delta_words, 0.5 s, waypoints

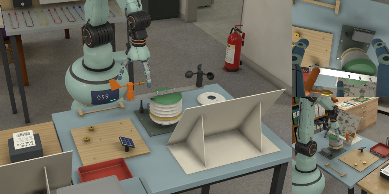R -31 765 1529, -1 100 -2, 100 1 3, 142, tips 0 -82 146, 71 41 147, -71 41 147. Base. Camera 979, 0 49 87, 100 0 0

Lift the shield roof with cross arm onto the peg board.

R right 110 down 20 near 48 tipaway 1 cw 9 tipright 1t500500500i500500500m500500500 B500500500
